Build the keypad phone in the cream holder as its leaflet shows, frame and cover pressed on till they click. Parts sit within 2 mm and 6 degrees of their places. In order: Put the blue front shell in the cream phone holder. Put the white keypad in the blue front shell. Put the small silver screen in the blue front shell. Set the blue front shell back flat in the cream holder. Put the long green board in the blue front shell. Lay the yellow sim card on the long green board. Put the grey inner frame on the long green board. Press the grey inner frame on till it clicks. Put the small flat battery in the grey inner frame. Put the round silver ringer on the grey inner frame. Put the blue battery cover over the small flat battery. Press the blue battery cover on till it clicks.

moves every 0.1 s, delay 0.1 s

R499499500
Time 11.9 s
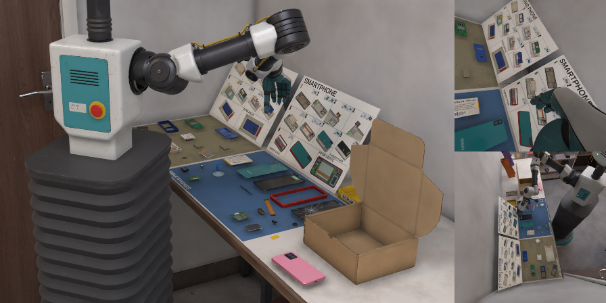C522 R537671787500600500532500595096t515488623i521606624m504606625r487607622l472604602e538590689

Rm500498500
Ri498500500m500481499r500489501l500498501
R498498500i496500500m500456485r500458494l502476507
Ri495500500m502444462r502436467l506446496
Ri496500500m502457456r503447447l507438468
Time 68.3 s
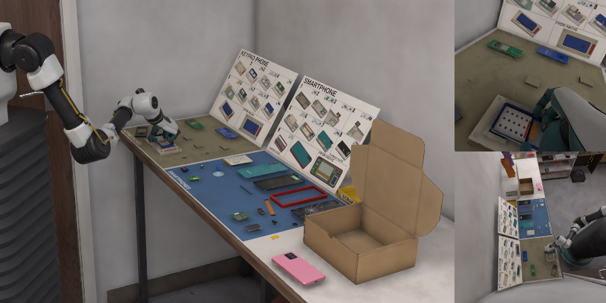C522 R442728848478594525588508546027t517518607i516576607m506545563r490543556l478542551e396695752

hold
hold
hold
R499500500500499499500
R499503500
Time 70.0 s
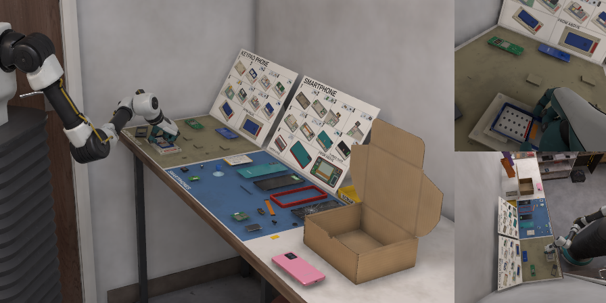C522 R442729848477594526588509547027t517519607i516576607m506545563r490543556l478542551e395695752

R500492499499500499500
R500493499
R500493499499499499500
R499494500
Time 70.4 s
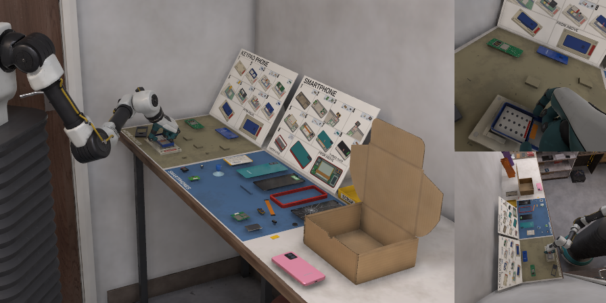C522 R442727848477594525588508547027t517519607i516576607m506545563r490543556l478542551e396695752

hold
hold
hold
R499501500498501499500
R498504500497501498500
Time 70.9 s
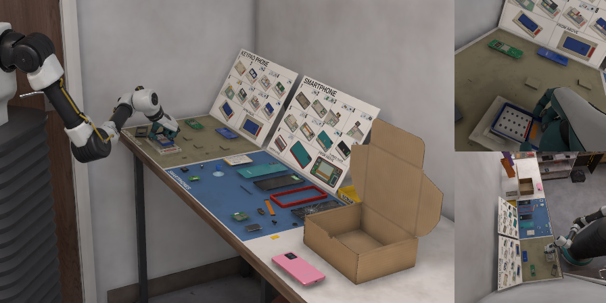C522 R442727848478594525588508548027t517519607i516576607m506545563r490543556l478542551e396695752

R498505500497500498500
R498504500
hold
R499500501
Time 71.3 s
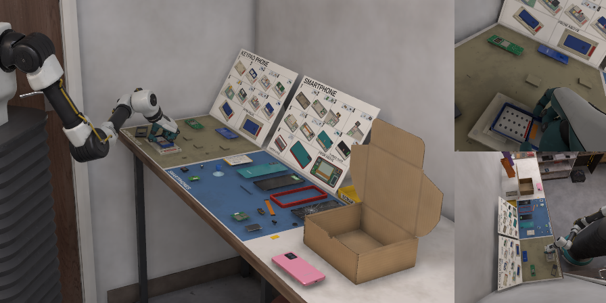C522 R442729848480596522588508547027t517519607i516576607m506545563r490543556l478542551e394695754

R499501501503501501500
R499502500505501502500
hold
hold
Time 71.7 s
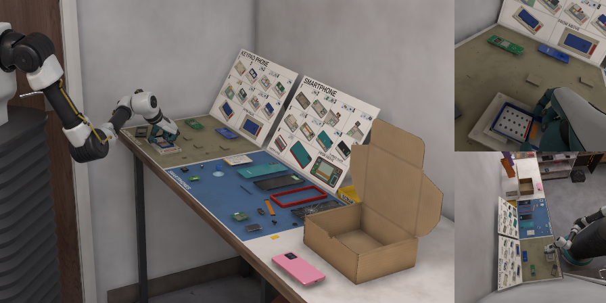C522 R442730848478594526588508547027t516519607i516576607m506545563r490543556l478542551e395695752

hold
hold
R499497500
R499495500
R499492500
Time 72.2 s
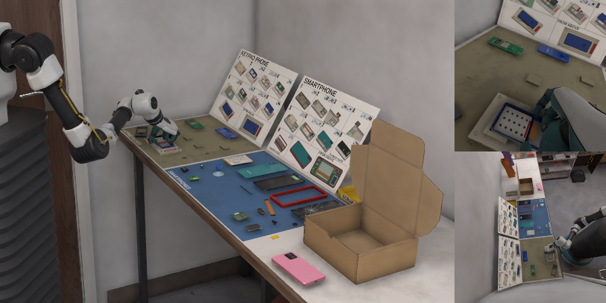C522 R442730848478594526588508547027t517519607i516576607m506545563r490543556l478542551e395695752

R499492499499500499500
R499492499498500499500
R499493499498500499500
R499495500499500499500
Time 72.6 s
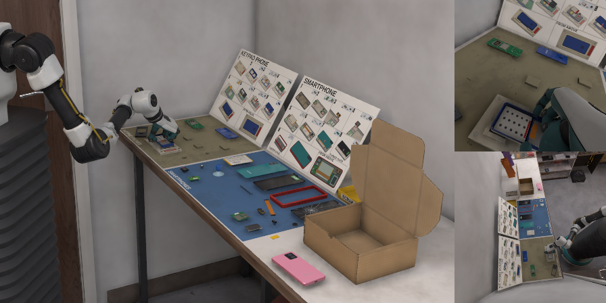C522 R442728848479595524588508546027t517519607i516576607m506545563r490543556l478542551e395695753

R499497500
hold
hold
R499501500499500499500
R499504500498499499500
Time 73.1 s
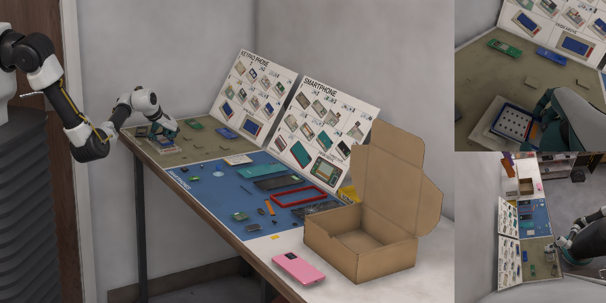C522 R442727848479595524588507546027t517519607i516576607m506545563r490543556l478542551e395695753

R499505500
R499503500
R499502500
R499501501
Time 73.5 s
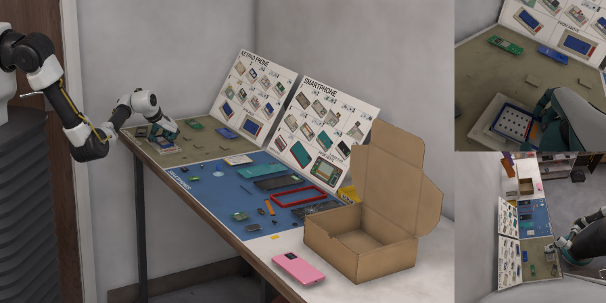C522 R442729848480595522588508547027t517519607i516576607m506545563r490543556l478542551e394695754

R499501500503500501500
R499502500505500502500
R499503499
hold
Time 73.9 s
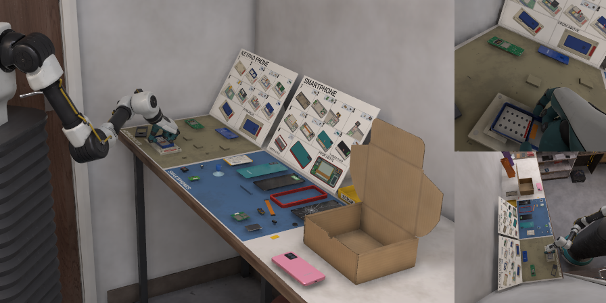C522 R442730848479594526588507547027t517518607i516576607m506545563r490543556l478542551e395695752

R499502500500501501500
hold
Ri500494500
hold
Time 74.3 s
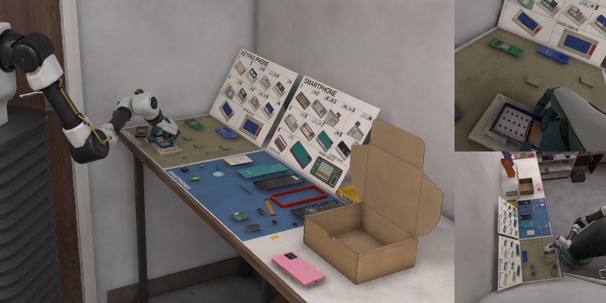C522 R442730848478594527588507547027t516518607i516576607m506545563r490543556l478542551e395695752

R499499500500500500500
hold
hold
hold
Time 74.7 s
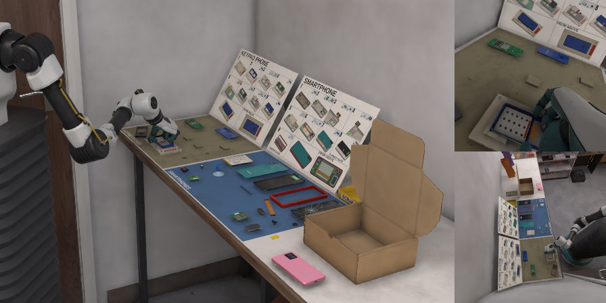C522 R442729848478594527588507547027t516518607i516576608m506545563r490543556l478542551e395695751

R499498500
hold
hold
hold
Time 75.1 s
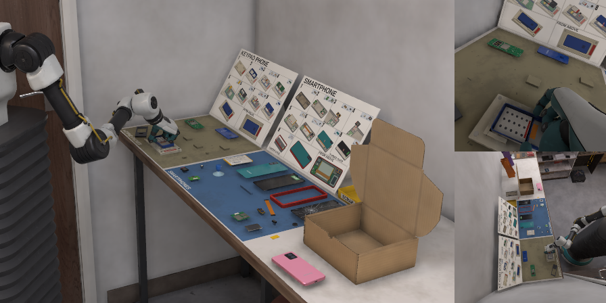C522 R442729848478594527588507547027t516519607i516576608m506545563r490543556l478542551e395695751

R499499500t500503499i501496499
Rt500501500i500499500
Rt500499500i500501500
Rt499497501i499503501
hold
Rt500498501m500500501r500499501l500500501
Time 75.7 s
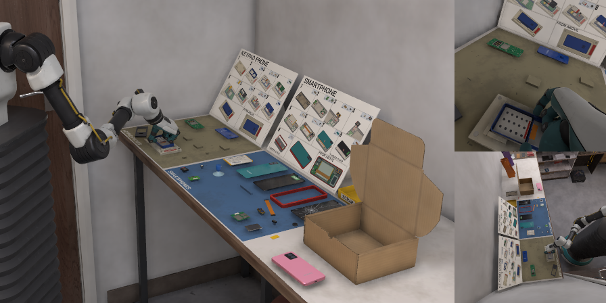C522 R442730848478594527588507547030t516517607i516578609m506545563r490543556l478542551e395695751

R499497499t500499500m500499505r500498504l500498504
R499493497502500498500i500500499m500498507l500499503
R500489493505500496500m500498508r500498506l501498505
R501485487509499493500m500500506r500500504l500500503
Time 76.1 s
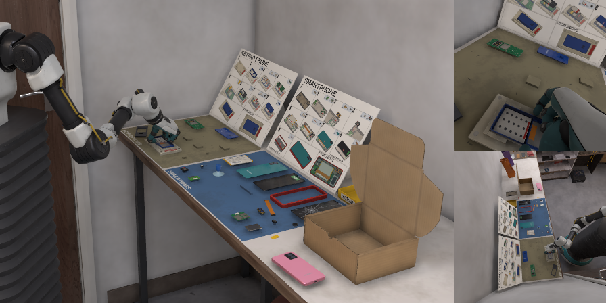C522 R442728847480594528588505547031t516515608i516579609m506543569r490541559l478540554e395695749

R502484482512499491500r500500503l500500503
R501483480514499490500m500501502r500500502l500500502
R501484481514500490500r500500502
R500485484512500491500m500500501r500500502l500500501
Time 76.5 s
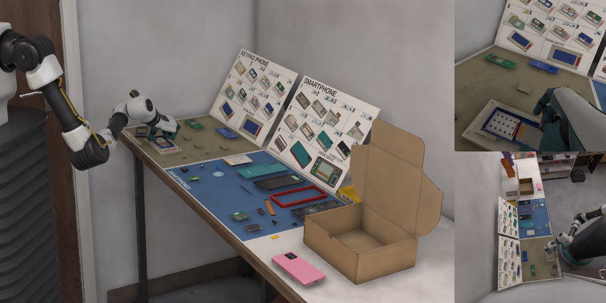C522 R444722840492589545587485547031t516515608i516579608m506544574r490541564l478540558e398694732

R500489489509499493500r500500502l500500501
R499493494506499496500
Rr500499501
hold
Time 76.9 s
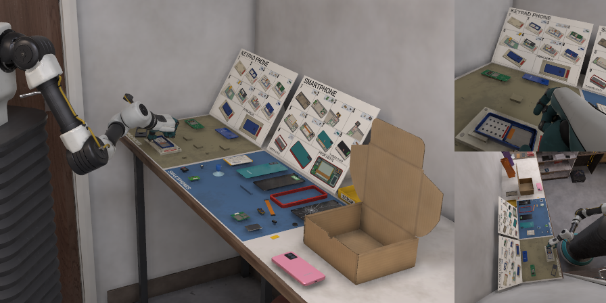C522 R444719838497585553585475546031t516515608i516579608m506544574r490541565l478540559e399691725

Rl501499501
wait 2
R494502507494500503500
R487506514488499505500
R481509520484498507500
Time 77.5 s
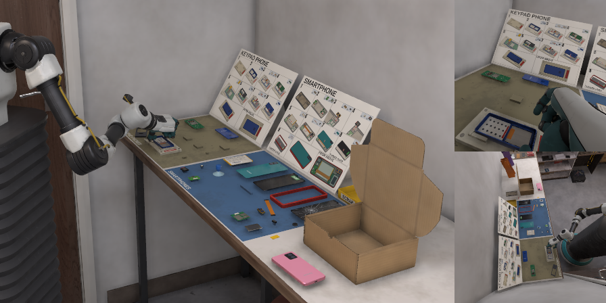C522 R443720839495587549586479547031t516515608i516579608m506544574r490540566l479539560e397694730

R478511522482498509500
R478512523481498509500
R479512522482497509500
R483513516486498507500
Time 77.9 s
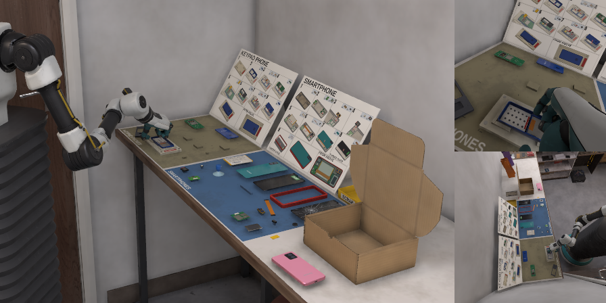C522 R435725846484595527586500552031t516515608i516579608m506544574r490540566l479539560e389698750

R489512510491499504500
R495509503
R498504500
R501500499
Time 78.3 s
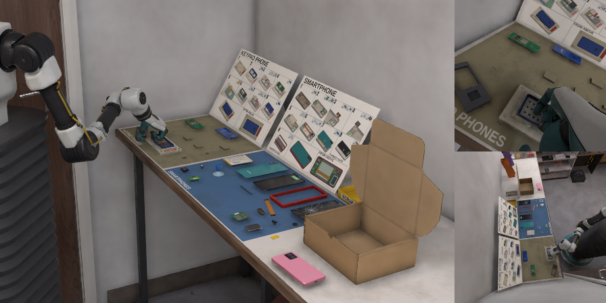C522 R431730849479596516585510552031t516515608i516579608m506544574r490540566l479539560e386698757

R503500498
R503500498
hold
R498499500i500501501
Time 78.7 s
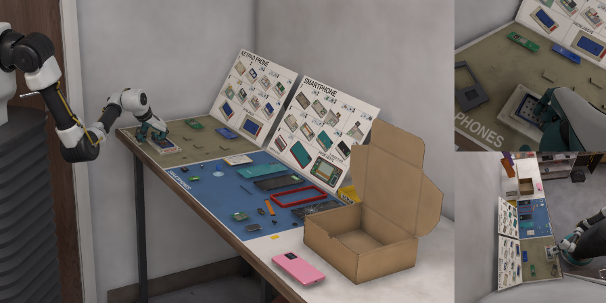C522 R432730849479596517585510552031t516515608i516578607m506544574r490540566l479539560e387698756

R495499501
R492499502
R491500503i500501501
hold
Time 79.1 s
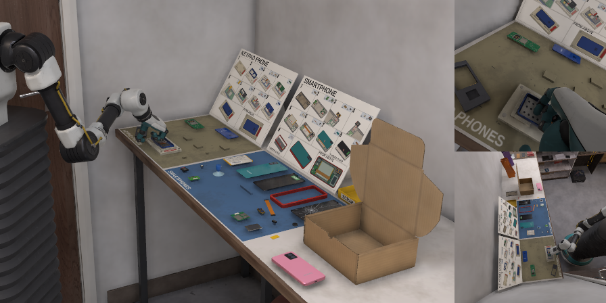C522 R431730849479596517585510552031t516515608i516579608m506544574r490540566l479539560e385698757

hold
hold
Ri499501502
R499498499501500500500
R502491496503500499500
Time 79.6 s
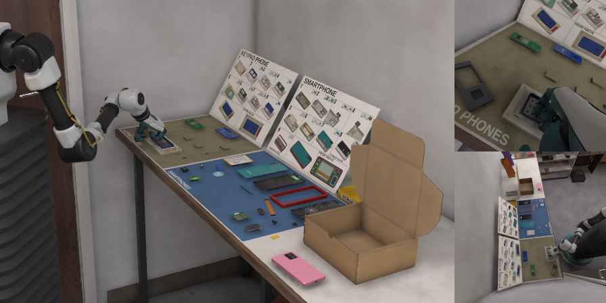C522 R430730850479596517585509552031t516515608i516579608m506544574r490540566l479539560e384698757

R508485491507500497500
R516481485512501494500
R520483479516502492500i500499499
R522484476518503491500
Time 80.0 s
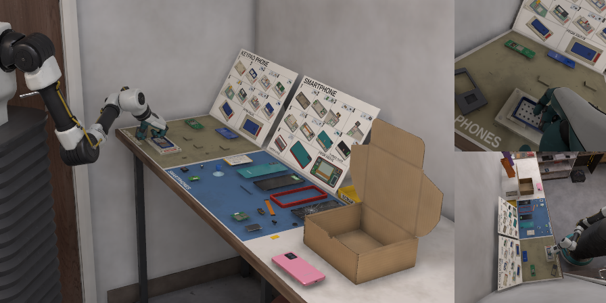C522 R434725846484595528585499552032t516515608i515580610m506544574r490540566l479539560e390698745

R521486477518502492500
R518487481516502493500i500500499
R513490486513501494500
R507494493
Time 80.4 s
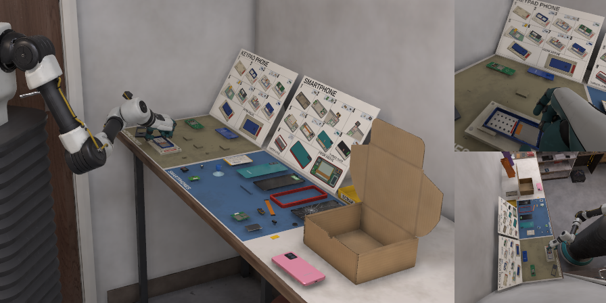C522 R443720839495587549586479547031t516515608i516579608m506544574r490540566l479539560e398692727

R502498497503500498500
hold
hold
R499499501
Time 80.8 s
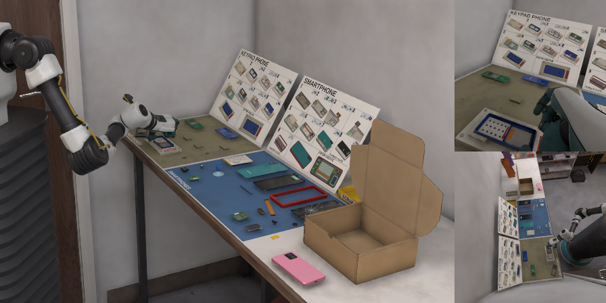C522 R444719837497585553585475546031t516515608i516579608m506544574r490540566l479539560e399691725

Rt507504502i500505502m500500503
Rt532520503i501522507m499503521r500497508l500500502
Rt550541494i504544502m497538549r497516541l499502520
Rt547559479i507551493m498591538r492563553l491529543
